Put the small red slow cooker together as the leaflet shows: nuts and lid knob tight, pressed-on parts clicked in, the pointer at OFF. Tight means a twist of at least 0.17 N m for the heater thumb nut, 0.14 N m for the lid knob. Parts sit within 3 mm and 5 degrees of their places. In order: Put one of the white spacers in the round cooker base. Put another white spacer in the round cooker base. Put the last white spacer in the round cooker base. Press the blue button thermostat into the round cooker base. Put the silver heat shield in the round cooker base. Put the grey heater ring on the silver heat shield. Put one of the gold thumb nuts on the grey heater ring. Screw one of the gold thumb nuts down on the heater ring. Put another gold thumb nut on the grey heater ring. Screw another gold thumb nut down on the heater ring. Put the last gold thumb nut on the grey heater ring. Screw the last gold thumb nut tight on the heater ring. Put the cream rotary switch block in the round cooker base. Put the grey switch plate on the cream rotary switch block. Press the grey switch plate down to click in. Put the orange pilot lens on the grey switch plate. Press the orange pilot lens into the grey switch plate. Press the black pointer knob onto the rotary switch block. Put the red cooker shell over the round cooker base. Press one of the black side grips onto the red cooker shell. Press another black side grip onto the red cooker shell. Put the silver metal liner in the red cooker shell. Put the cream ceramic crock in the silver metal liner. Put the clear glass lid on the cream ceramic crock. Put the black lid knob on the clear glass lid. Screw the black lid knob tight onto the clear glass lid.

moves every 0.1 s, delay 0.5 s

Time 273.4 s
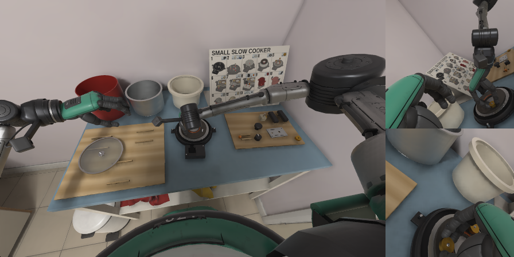C552 R494615341500600500488500599016t513534624i523564624m506566625r490543556l478542550e577538310 L442580323551582528428558462046t515484625i524423625m506423625r490460566l479461560e396586226 E491548

Rt501499500i500502500m500502500
Rt501494500i500506500m500505500r500499501l500499501
Rt501491500i500507501r500497503l501497503
Rt501493500i500504501m500502500r500498506l500499504
Rt501497500i500500501l500499503
Rt501500500i500497500r500500503l501500505
Ri500497500r500500502l501499504
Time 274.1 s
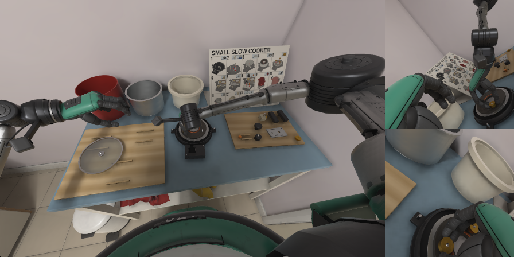C552 R494615341500600500489500599024t513530624i524569625m506570625r490542556l478542551e577538310 L442580323551582528428558462046t515484625i524423625m506423625r490460566l479461560e396586226 E491548

Rr500500502l501500504
R500499500r500500502l500500502
R500497500r500500502
R501487500m500499500r500500502
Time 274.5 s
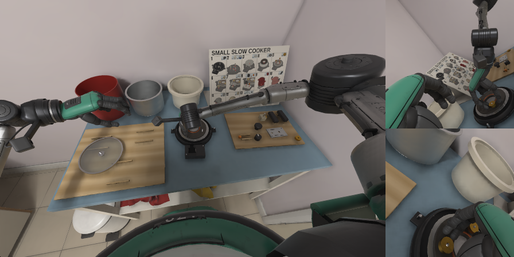C552 R494615341500600500489500599033t514523624i524572626m506572625r490540562l478539555e577538310 L442580323551582528428558462046t515484625i524423625m506423625r490460566l479461560e396586226 E491548

R501477500m500498500
R500474500
R500478499
R500487500
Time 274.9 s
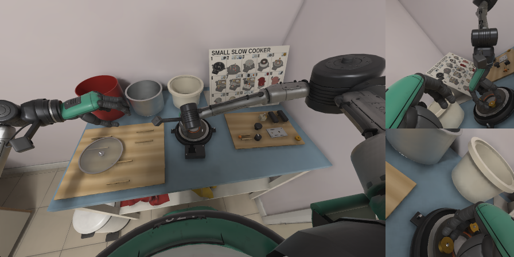C552 R494615341500600500489500599032t514524624i524570626m506572625r490540565l479539559e577538310 L442580323551582528428558462046t515484625i524423625m506423625r490460566l479461560e396586226 E491548

hold
R500500500
hold
hold
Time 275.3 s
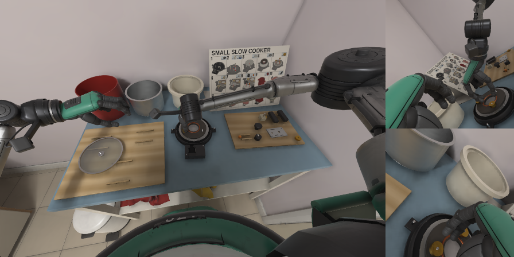C552 R494605341500600500489500599031t514524624i524570626m506570625r490540566l479539559e579534310 L442580323551582528428558462046t515484625i524423625m506423625r490460566l479461560e396586227 E491548

hold
hold
R500501500
hold
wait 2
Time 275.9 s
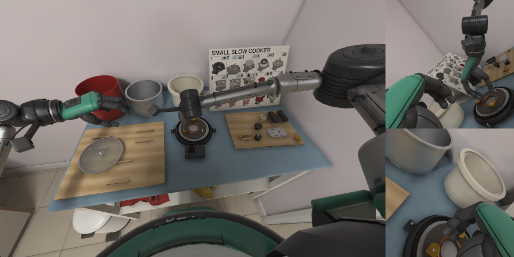C552 R494604341500600500489500599031t514524624i524570626m506570625r490540566l479539559e579534310 L442580323551582528428558462046t515484625i524423625m506423625r490460566l479461560e396586227 E491548

R500488500
R500477500
R500476500e502486499
R500480499
R500488499
R500496500500500499500
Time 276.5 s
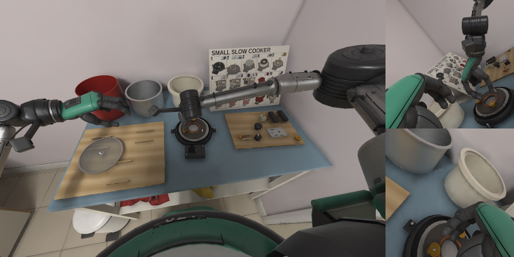C552 R494604341500600500489500599031t514524624i524570626m506570625r490540566l479539559e580533310 L442580323551582528428558462046t515484625i524423625m506423625r490460566l479461560e396586226 E491548

hold
hold
R500489500
R500478500
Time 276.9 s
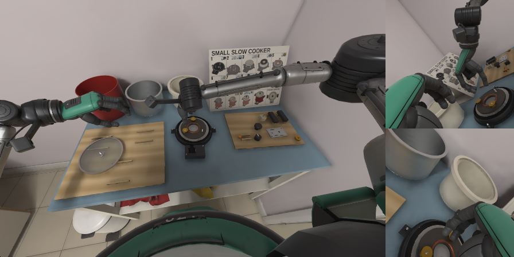C552 R494595341500600500488500599031t514524624i524570626m506570625r490540566l479539559e581529309 L442580323551582528428558462046t515484625i524423625m506423625r490460566l479461560e396586227 E491548

R500475500
R501480499
R500488500
hold
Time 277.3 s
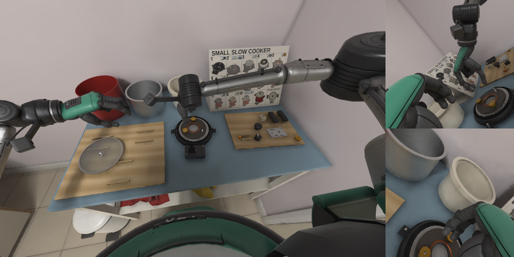C552 R494594341501600500489500599031t514524624i524570626m506570625r490540566l479539559e580528309 L442580323551582528428558461046t515484625i524423625m506423625r490460566l479461560e396586226 E491548

hold
hold
R504490500500501500500t501498500i500502500m500502500
R510482501500502500500e509489495
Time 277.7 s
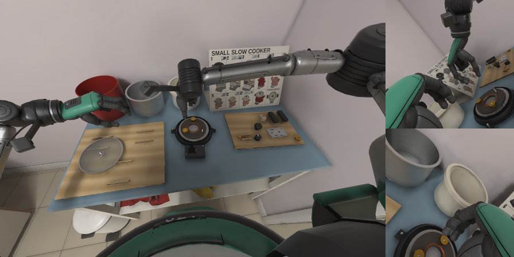C552 R494585341500600500488500599031t514524624i524570626m506570625r490540566l479539559e581525309 L442580323551582528428558462046t515484625i524423625m506423625r490460566l479461560e396586227 E491548

R525488504500506500500
R541499506500509500500t500499500
R550506507500511500500
R552506508500512500500
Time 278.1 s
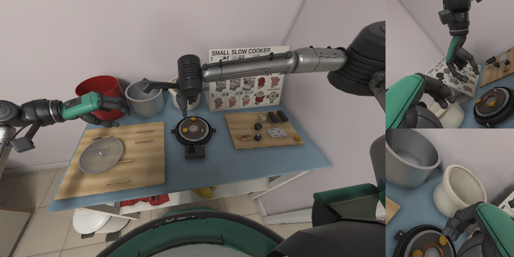C552 R495583341500600500489500599032t515523625i524570626m506571625r490540566l479539559e582525308 L442580323551582528428558461046t515484625i524423625m506423625r490460566l479461560e396586226 E491548

R552506507500512500500e535504476
R551506505500512500500e533502474
R551505504500512499500
R551505504500512499500
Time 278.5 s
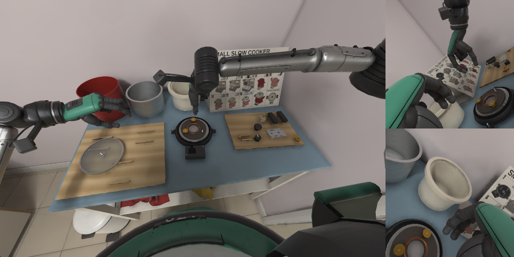C551 R510582343500600501501499600035t515522625i524572626m506572625r490540566l479539559e594525303 L442581323551581528428558462046t515484625i524423625m506423625r490460566l479461560e396586227 E491548

R552506502500511500500
R552506501500511500500
R551506499500512499500
R551506498500512499500
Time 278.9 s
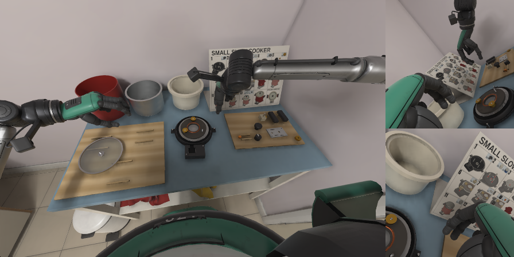C552 R532583345500600501519499598035t515522625i524572626m506572625r490540566l479539559e608526291 L442580323551582528428558461046t515484625i524423625m506423625r490460566l479461560e396586226 E491548

R551506497500512500500
R551506495500512500500
R551505493500512499500
R552505492500512499500
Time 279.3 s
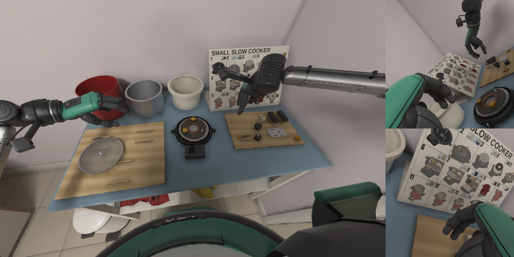C552 R555586346499600501536499593035t515522625i524572626m506572625r490540566l479539559e619530277 L442580323551582528428558462046t515484625i524423625m506423625r490460566l479461560e396586227 E491548

R552506491500512500500
R551506489500512500500e505506466
R551505488500511500500e503507467
R551506487500511500500e502506468
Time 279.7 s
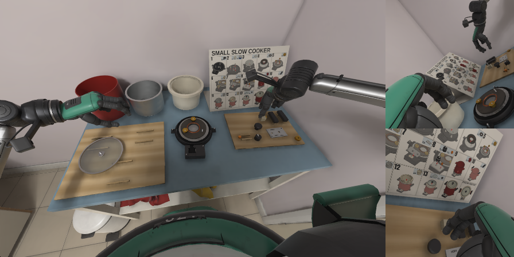C552 R577589344499600501552499586035t515522625i524572626m506572625r490540566l479539559e626533262 L442580323551581528428558462046t515484625i524423625m506423625r490460566l479461560e396586226 E491548

R551506486500512499500e501505470
R551507485500512499500e500504472
R546513486500510500500e498505478
R538518489500507500500
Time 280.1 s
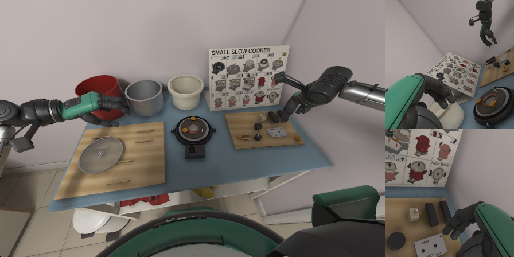C552 R600591339499600501566500575035t515522625i524572626m506572625r490540566l479539559e629535247 L442580323551582528428558461046t515484625i524423625m506423625r490460566l479461560e396586226 E491548

R524520493500504500500
R512518496
R505511498
hold
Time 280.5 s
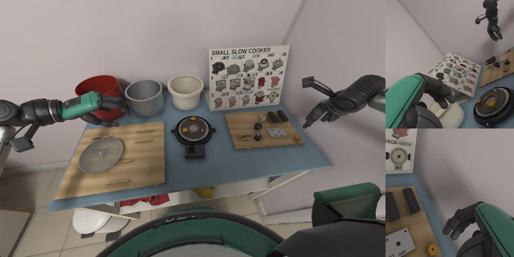C552 R621596333499600501577500563035t515522625i524572626m506572625r490540566l479539559e628538235 L442580323551582528428558462046t515484625i524423625m506423625r490460566l479461560e396586227 E491548

hold
hold
hold
R497507503t500501500i500499500
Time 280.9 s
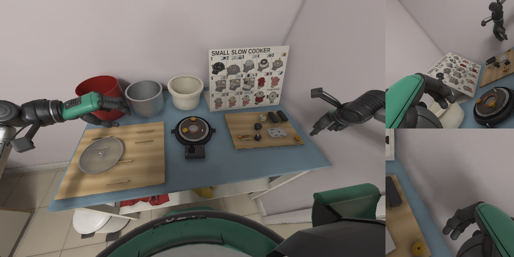C552 R628603330499600501580500561035t515522625i524572626m506572625r490540566l479539559e628538233 L442580323551582528428558461046t515484625i524423625m506423625r490460566l479461560e396586226 E491548

R495516506t500506499i500496499m500498499r500500499
R494524509500500499500t500502500i500499500m500498500r500501500
R494527510r500500501
R495527507i500501500r500500501
R498523503t500499500
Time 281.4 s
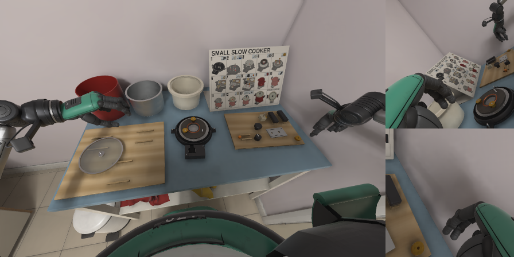C552 R628604331499600501580500561035t515522625i524572626m506572625r490540566l479539559e628537234 L442580323551582528428558462046t515484625i524423625m506423625r490460566l479461560e396586227 E491548

R499518501
R499513500
R500507499
R500502500
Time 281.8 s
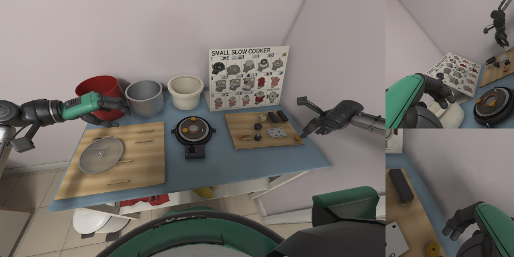C552 R626615334500600501580500561031t515524624i524570626m506570625r490540566l479539559e629537242 L442580323551582528428558461046t515484625i524423625m506423625r490460566l479461560e396586226 E491548

hold
hold
Rt500503500i500498500m500497500
Rt500505500i500496500m500495500
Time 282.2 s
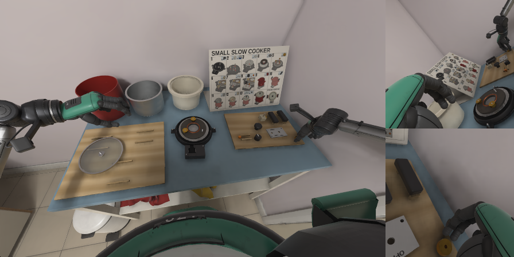C552 R625621335500600501580499560032t515523624i524570625m506570625r490540566l479539559e629536245 L442580323551582528428558462046t515484625i524423625m506423625r490460566l479461560e396586226 E491548

Ri500496500m500495500
Rt500504500i500496500m500495500
Rt500504500i500496500m500495500
Rt500504500i500495500m500497500
Rt500499500i500495500m500500499
Rt500503499i500499500m500497499
